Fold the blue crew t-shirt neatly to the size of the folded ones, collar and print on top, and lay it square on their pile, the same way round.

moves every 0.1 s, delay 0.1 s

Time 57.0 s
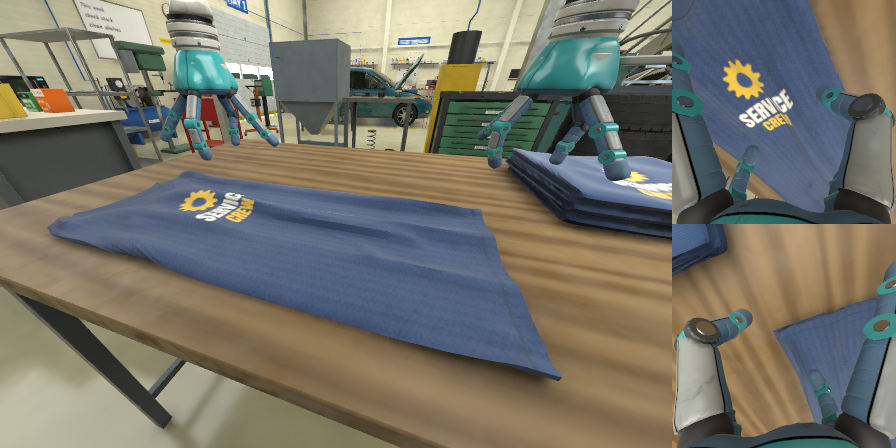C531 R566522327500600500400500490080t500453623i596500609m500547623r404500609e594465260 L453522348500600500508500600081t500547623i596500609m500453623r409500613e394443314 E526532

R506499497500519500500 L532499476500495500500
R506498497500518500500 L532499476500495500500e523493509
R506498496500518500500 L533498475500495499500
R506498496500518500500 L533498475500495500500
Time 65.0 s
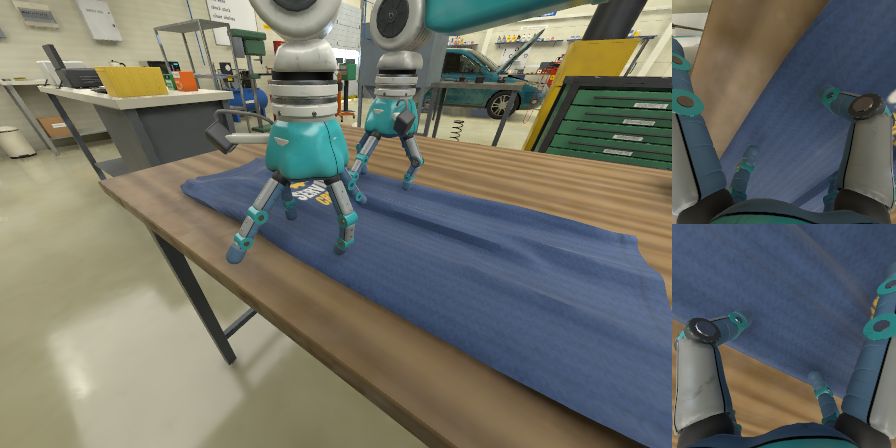C534 R522541347500600500432500574080t500453623i596500609m500547623r404500609e574475298 L492541308500600500432500574081t500547623i596500609m500453623r410500614e431450298 E500534

R500504499 L500505499
R500504499 L500504499
R500504499 L500504499
R500503499 L500503500
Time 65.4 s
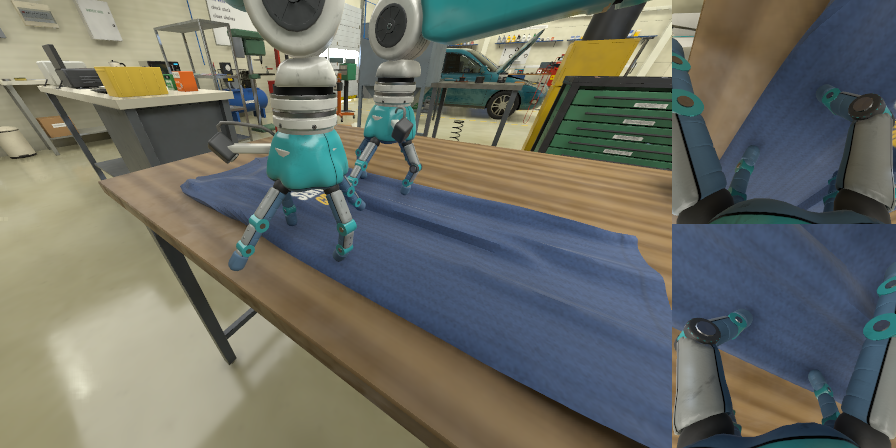C534 R522543347500600500432500574080t500453623i596500609m500547623r404500609e574476298 L492544308500600500432500574081t500547623i596500609m500453623r410500614e432451298 E500534

R500502499 L500502499
hold
L500500499m500501500
Lt500499500
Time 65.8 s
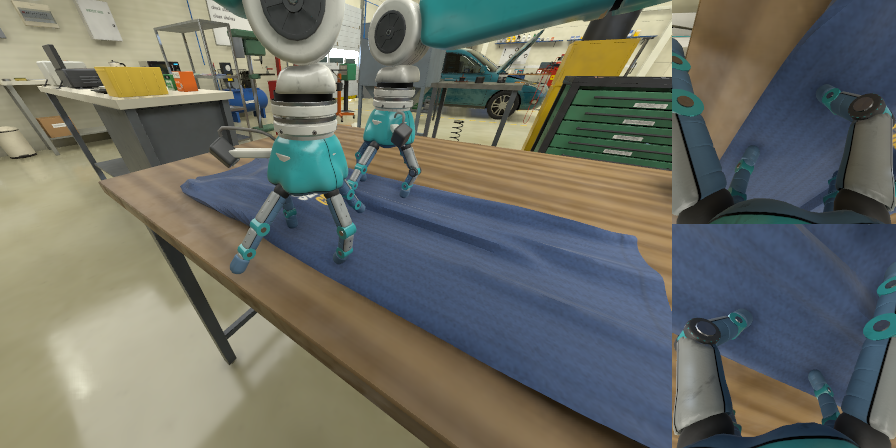C534 R522544347500600500432500574080t500453623i596500609m500547623r404500609e573477298 L492544308500600500432500574081t500547623i596500609m500453623r410500614e432452298 E500534

Rm500499500
R500499500
R500501500 L500501499
R500502499 L500502499
